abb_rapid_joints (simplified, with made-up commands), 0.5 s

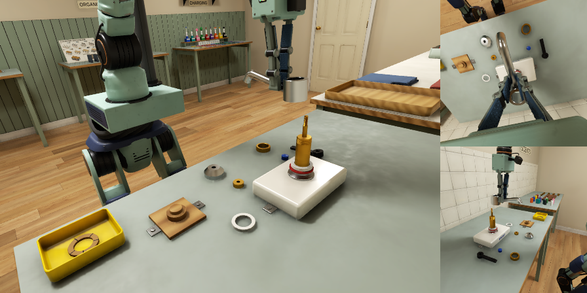R joints 0 22 24 93 -11 64 26, 514 155 250, 6 -1 -100, 0 100 -1, 18. Torso joints 385. Base. Camera 862 -307 374, -70 57 -44, 65 75 -6
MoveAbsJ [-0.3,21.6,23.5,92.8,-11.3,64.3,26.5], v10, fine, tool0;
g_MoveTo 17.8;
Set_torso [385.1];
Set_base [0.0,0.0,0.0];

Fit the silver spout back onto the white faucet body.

MoveAbsJ [-1.0,32.6,22.9,86.8,-14.3,63.4,27.2], v150, fine, tool0;
g_MoveTo 0.0;
